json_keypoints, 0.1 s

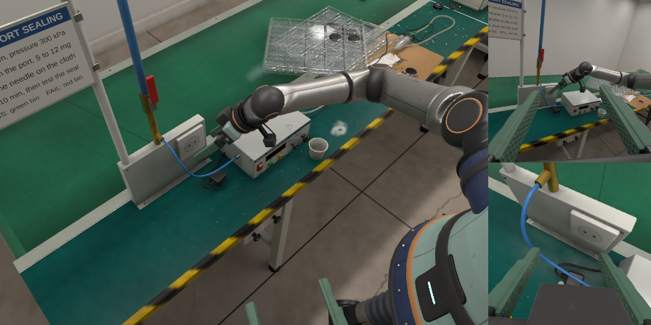R 539 -402 172, 61 -15 -78, -34 -94 -8, 80. L 378 71 436, 25 -97 -7, -93 -26 26, 80. Camera 428 232 901, 2 -62 -78, -100 -4 1
{"right": {"points": [466.3, -383.8, 265.7, 556.3, -355.2, 176.3, 522.7, -449.1, 168.5]}, "left": {"points": [348.7, 186.9, 444.6, 331.7, 58.1, 449.4, 424.7, 83.6, 423.1]}}

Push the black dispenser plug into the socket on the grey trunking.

{"right": {"points": [475.2, -391.4, 259.7, 557.2, -364.8, 162.3, 512.9, -454.0, 152.2]}, "left": {"points": [348.8, 186.8, 444.6, 331.7, 58.0, 449.4, 424.8, 83.5, 423.1]}}
